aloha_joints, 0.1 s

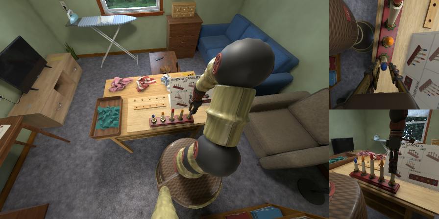R joints 38 -4 38 115 0 31 -120, 341 -241 155, 0 0 -100, 99 -13 0, 29. Torso joints 249. Camera 35 158 925, 46 -23 -85, -45 -89 0
[0.663, -0.075, 0.666, 2.006, 0.002, 0.547, -2.103, 0.22, 0.249]

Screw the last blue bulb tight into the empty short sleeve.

[0.663, -0.075, 0.666, 2.006, 0.002, 0.546, -2.102, 0.11, 0.249]
